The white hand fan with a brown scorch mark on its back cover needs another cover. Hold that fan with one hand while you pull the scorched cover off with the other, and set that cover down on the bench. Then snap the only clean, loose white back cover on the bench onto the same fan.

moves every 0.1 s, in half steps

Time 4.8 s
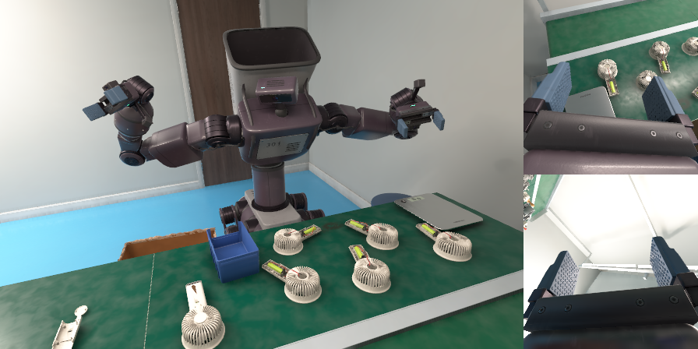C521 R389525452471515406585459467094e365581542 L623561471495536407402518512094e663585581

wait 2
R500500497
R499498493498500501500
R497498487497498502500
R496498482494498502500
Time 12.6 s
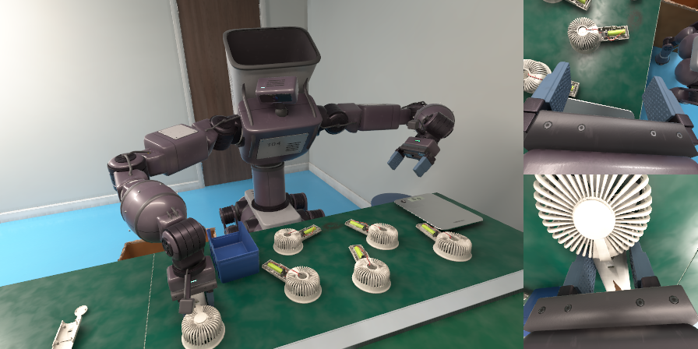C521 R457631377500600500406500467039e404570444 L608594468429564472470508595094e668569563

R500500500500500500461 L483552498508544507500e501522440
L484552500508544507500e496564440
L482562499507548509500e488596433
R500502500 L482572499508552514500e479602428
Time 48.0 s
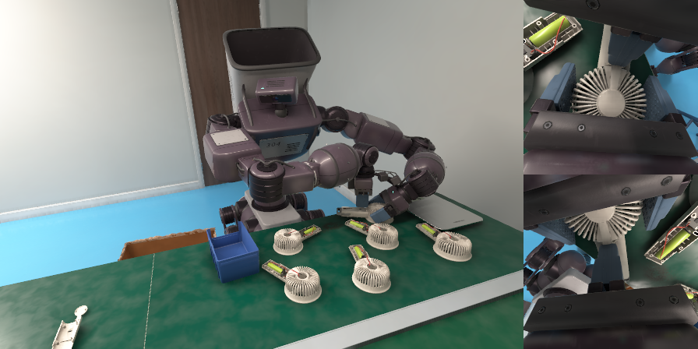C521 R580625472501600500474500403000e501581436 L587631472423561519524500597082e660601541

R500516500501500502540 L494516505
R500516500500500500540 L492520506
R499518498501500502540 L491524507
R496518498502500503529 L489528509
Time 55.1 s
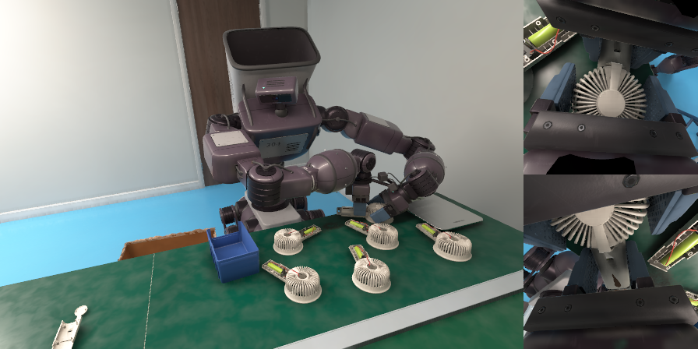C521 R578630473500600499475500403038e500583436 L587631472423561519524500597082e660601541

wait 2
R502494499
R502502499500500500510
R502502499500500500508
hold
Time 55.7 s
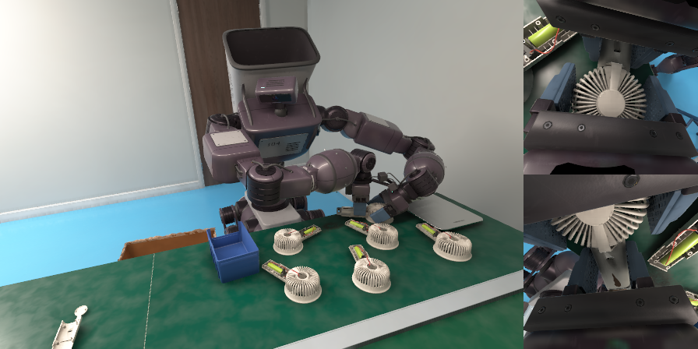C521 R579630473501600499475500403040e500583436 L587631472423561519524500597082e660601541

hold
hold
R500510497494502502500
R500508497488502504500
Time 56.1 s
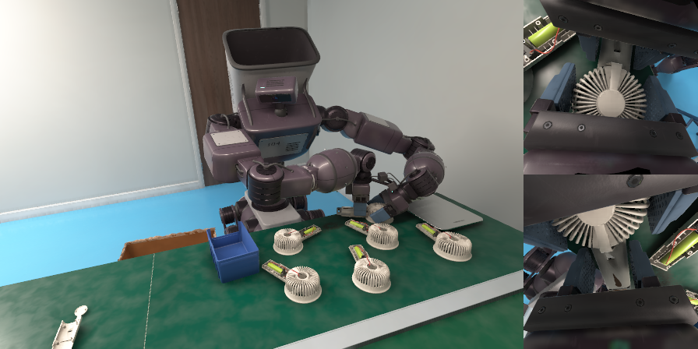C521 R579631473500600497474497403046e500583436 L587631472423561519524500597082e660601541

R502504499485500504500
R500504497488500504500
R502504496
R502504496498500501500
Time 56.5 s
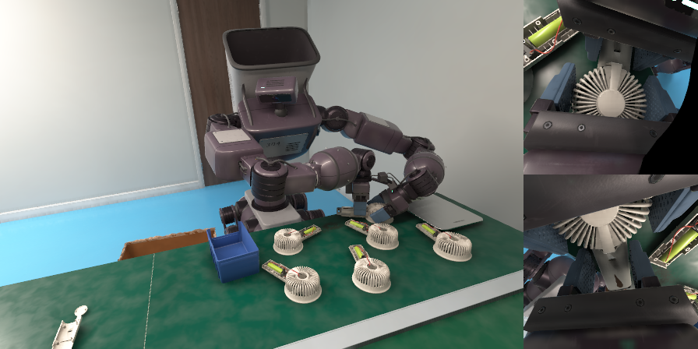C521 R579631473498599490474490404046e503581437 L587631472423561519524500597082e660601541

hold
R500502497500500500460
R502500496500500500460
R502502496500500500460
hold
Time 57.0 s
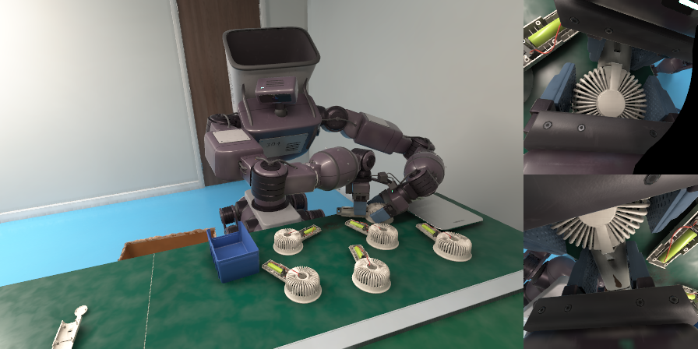C521 R579631473498599489474489404038e503581437 L587631472423561519524500597082e660601541

R502502499500500500490
R502502499500500500490
R502502499500500500490
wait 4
R503500500
R501498502
R502494503
R502492503
R504490505
R504488505
R505486506
hold
R504486505
hold
hold
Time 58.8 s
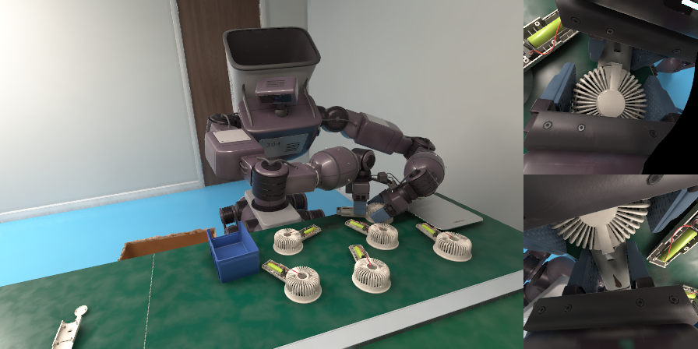C521 R579631473498599489474488404038e503581437 L587631472423561519525500597082e660601541

hold
R504484505
hold
hold
hold
hold
R504482505
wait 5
R504482505
R504480505
hold
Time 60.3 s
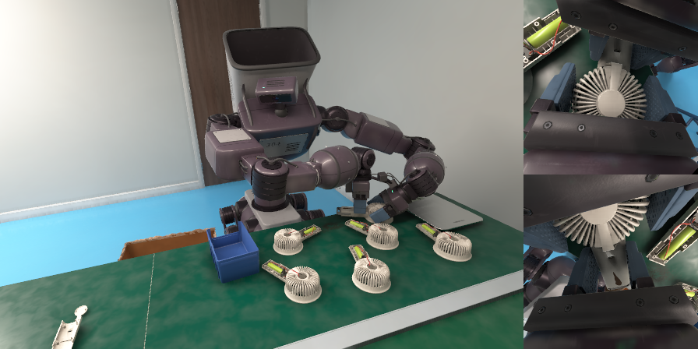C521 R579629473498599488474488404032e504580437 L587631472424562520525500597082e660601541

hold
R502504496501500502472
hold
hold
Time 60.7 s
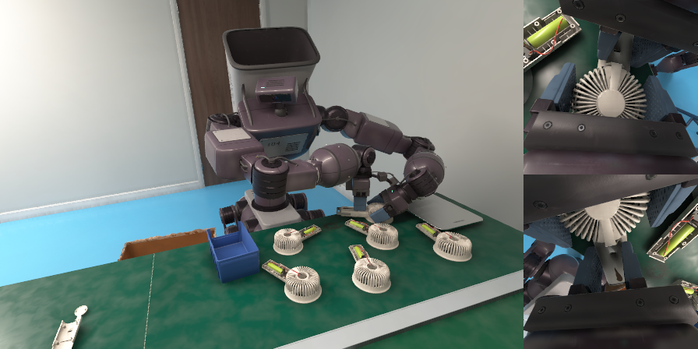C521 R579628474498599489474489404025e504579437 L587631472424562520525500597082e660601541

hold
R502504496 L502504496500500500500
hold
hold
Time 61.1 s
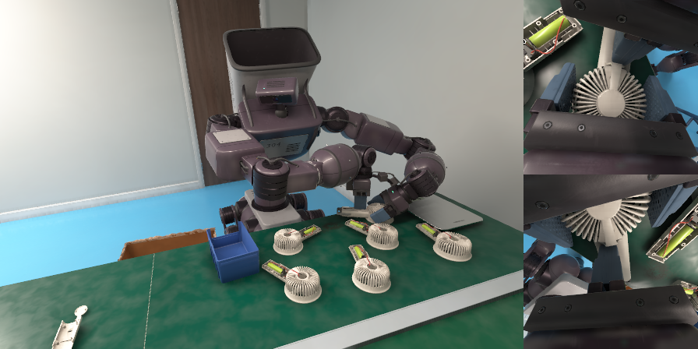C521 R579628473497599490474489404000e504580437 L587631471424562520525500597082e660601540

hold
hold
R500504500500500500540 L498508501
R500504500500500500540 L497512502
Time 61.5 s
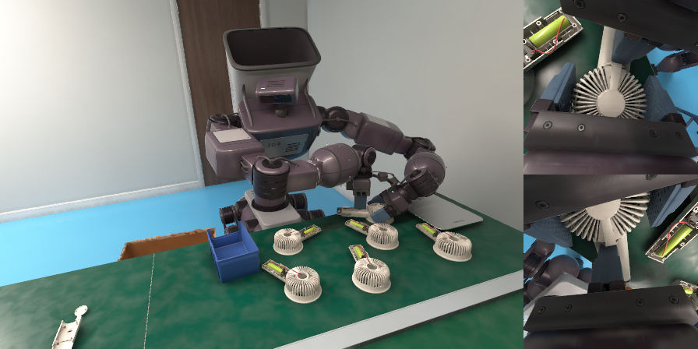C521 R579628473498599489474489404000e504579437 L587631471424562519525500597082e660601541

R500504500501500502540 L495516504
R500506500503500500540 L495520507
R496504498509500498540 L493524508
R492502496515500496530 L493528508
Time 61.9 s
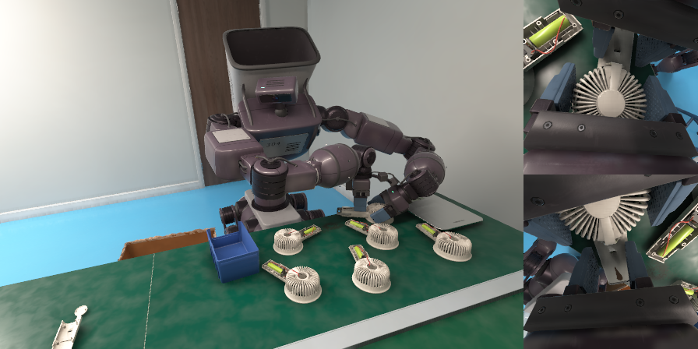C521 R579628473498600492474492404043e503580437 L587631471424562519525500597082e660601541

R493502495515500496500 L491532507
R495502497513498497500 L490536510
hold
hold
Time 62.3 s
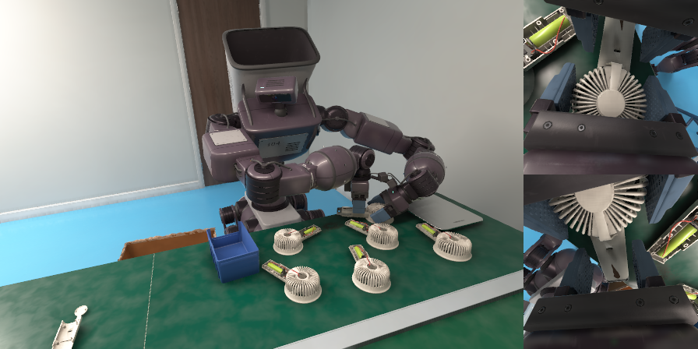C521 R577628473500600500475500403052e499582436 L587631471424562519525500597082e660601541

L490538510
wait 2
L493528508
L497518505500500500510
L497510502500500500507
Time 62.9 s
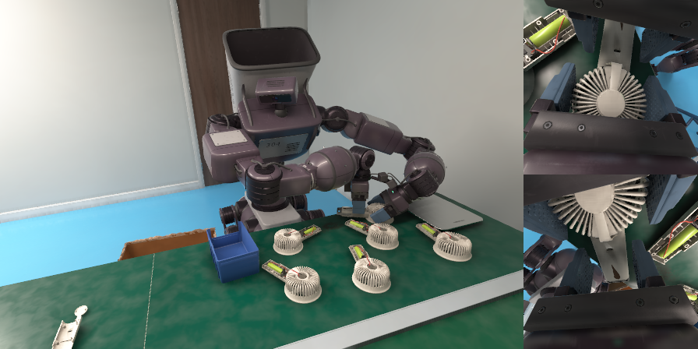C521 R577628473500600500475500403052e499582435 L587631471424562519525500597082e660601541

L498504501
R497492500498500491500
R493484501495502481484 L501502502
R496482501495502474500 L509494498
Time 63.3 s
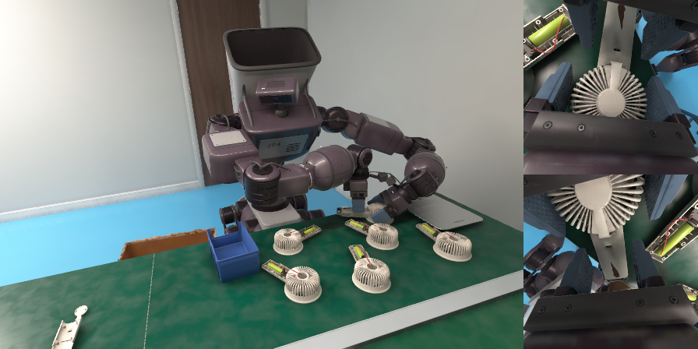C521 R577626473504600499475500403052e497581434 L587631471424562519525500597089e660601541

R504484499495502471500 L519486495
R510488497494500469500 L525484493
R513488494492500471500 L523486494
R516488495492502471500 L513492497
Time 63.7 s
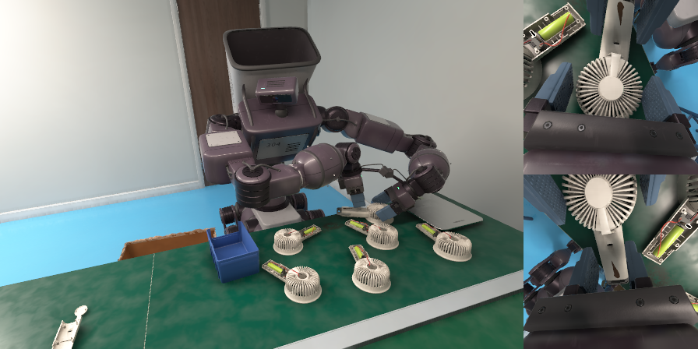C521 R579622472527596493474500403036e491582432 L592627470424562519525500597089e661598541

R521488494494502469500 L507498499501500502460
R521490494494500469500 L500504500501500502460
R522490493494500469500 L500504500500500500460
R524488491494502469500
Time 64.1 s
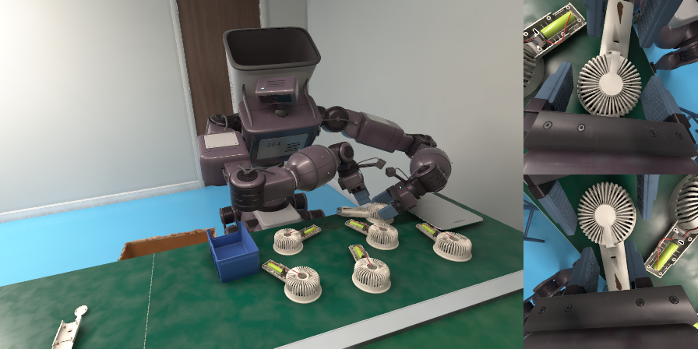C521 R582619471545589488474500403036e487584431 L592627470423561519525500597089e661598541

R524488491494502469500 L500504500502500499460
R528490493492500471500 L500504500503500500490
R531494491492500471500 L500504500500500500490
R535502490495500481500 L500508500500500500490
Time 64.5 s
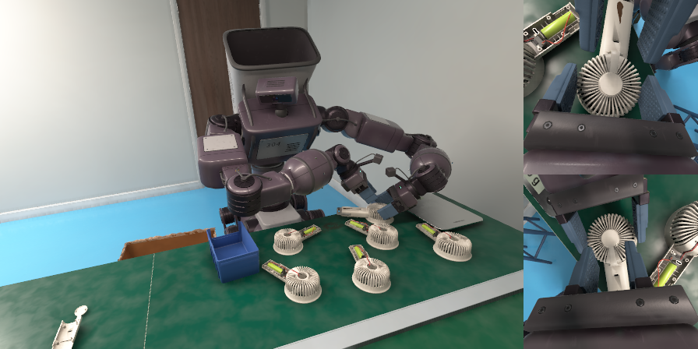C521 R589616469564575483474501404036e485588432 L592626470423561519525500597079e661598541

R533508490498502491500 L500510500
R521506494
R508506497
hold
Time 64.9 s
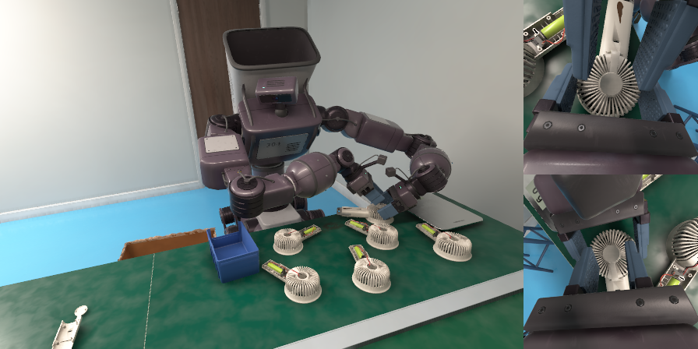C521 R593617468567572482473501404036e487590433 L592627470423561519525500597079e661598541

hold
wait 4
R498502501
hold
hold
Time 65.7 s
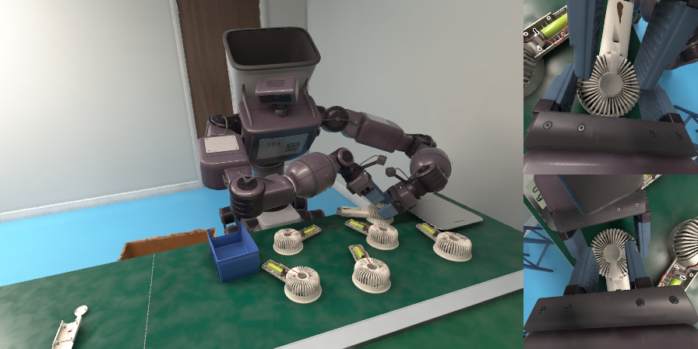C521 R593617468567572482473501404036e487590433 L592627470423561519525500597079e661598541

hold
R509506498500498500497
R516512498
R520516497
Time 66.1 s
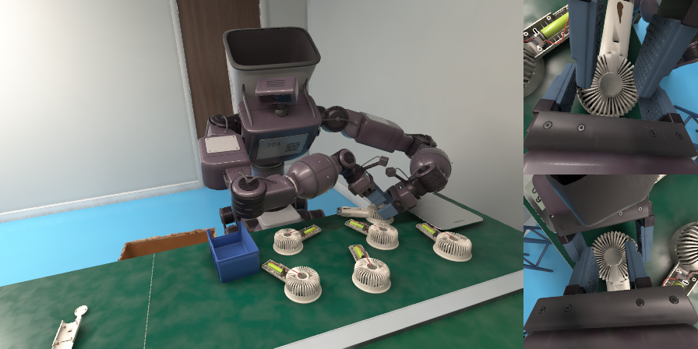C521 R595619468567572482474501404035e488590434 L592627470423561519525500597079e661598541

R516518495
R512518496
R508518497
R504512499
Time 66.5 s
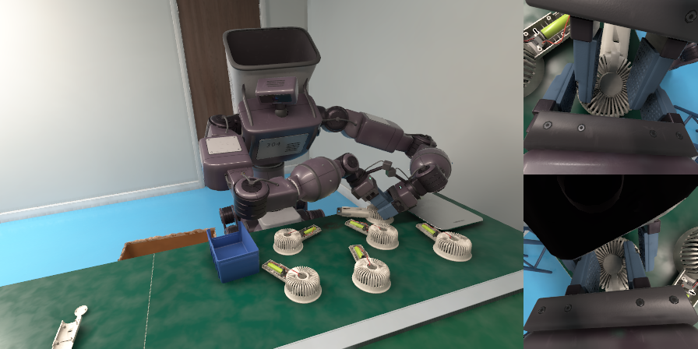C521 R597622467567572482474501404033e490592435 L592627470423561519525500597079e661598541

R503506500498500501467
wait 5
R500502500 L498512501
R502500499 L498514501
R502498499 L498518501
R502496499
L498520501
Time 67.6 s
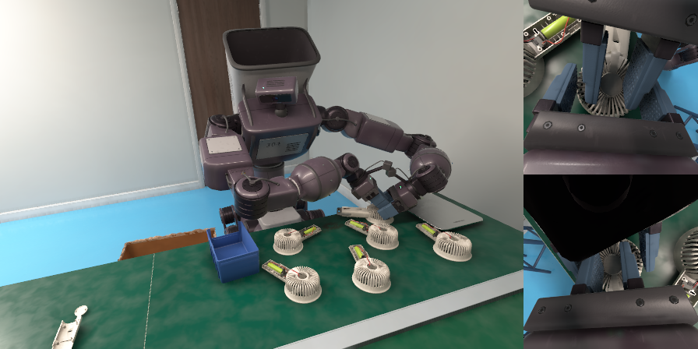C521 R597622468567572482474500404024e490592435 L592627470423561519525500597079e661598541

hold
hold
R500494500
R500492500
hold
hold
R500490500
R500488500
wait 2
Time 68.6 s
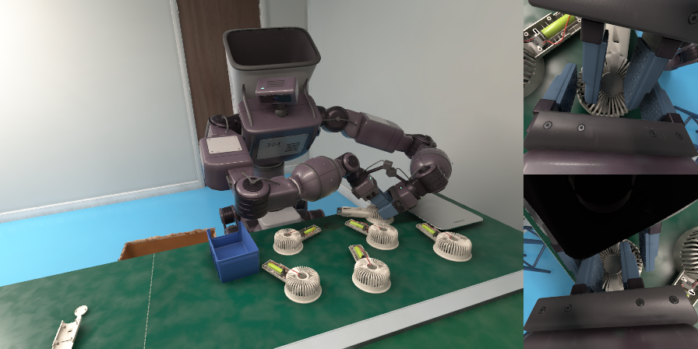C521 R597622468566572482474500404024e490592435 L592627470423560520525500597079e661599541

R500490500
hold
hold
hold
